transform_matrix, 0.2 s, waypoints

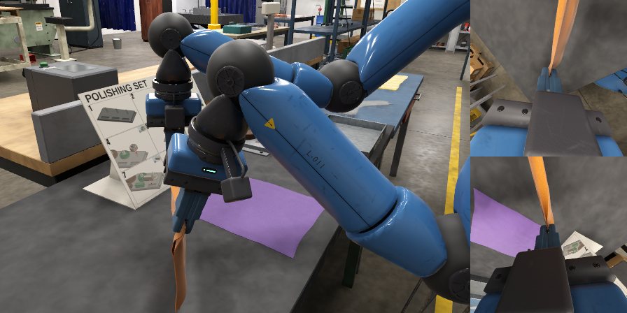R 593 47 195, 1 0 -100, 86 50 1, 4. L 488 226 195, 35 1 -94, -81 -50 -30, 3. Base. Camera 288 608 487, 29 -87 -41, -95 -32 2
right matrix: -0.502 0.865 0.015 0.593 0.865 0.502 0.005 0.047 -0.003 0.015 -1.000 0.195; gripper: 0.004
left matrix: 0.469 -0.813 0.346 0.488 -0.867 -0.498 0.005 0.226 0.168 -0.302 -0.938 0.195; gripper: 0.003
base: 0.000 0.000 0.000

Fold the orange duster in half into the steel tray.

right matrix: -0.594 0.805 -0.003 0.602 0.805 0.594 -0.010 0.044 -0.007 -0.008 -1.000 0.195; gripper: 0.000
left matrix: 0.550 -0.758 0.350 0.478 -0.808 -0.590 -0.010 0.212 0.214 -0.278 -0.937 0.194; gripper: 0.005
